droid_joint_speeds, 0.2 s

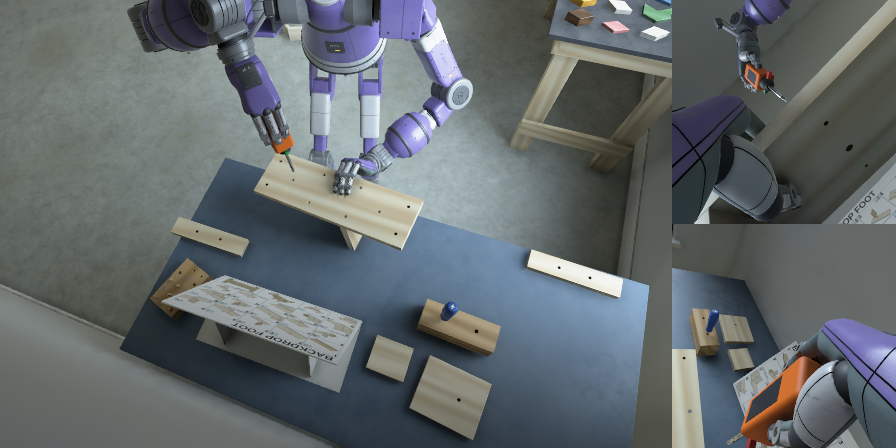R joints 142 29 -73 86 93 -86 33, 527 -31 520, 1 6 -100, 87 50 4, 35, tips 10 25 123, 20 74 125, 4 77 125, -13 76 122. L joints 31 34 -49 101 -132 -52 134, 481 63 173, 97 -25 1, 8 26 -96, 12, tips 15 -32 125, 21 -60 126, 4 -58 125, -13 -55 121. Torso joints 425. Base. Camera 1024 199 1194, -40 -12 -91, -12 99 -8

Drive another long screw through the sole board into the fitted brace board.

[0.00, 0.02, 0.01, 0.01, 0.01, -0.01, -0.01, 0.79, 0.000, 0.000, 0.000, 0.000, 0.000, 0.000, 0.000, 0.000, 0.000, 0.000, 0.000, 0.000, 0.00, 0.00, 0.00, 0.00, 0.00, 0.00, 0.00, 1.00, 0.000, 0.000, 0.000, 0.000, 0.000, 0.000, 0.000, 0.000, 0.000, 0.000, 0.000, 0.000, 0.000, 0.000, 0.000, 0.00]
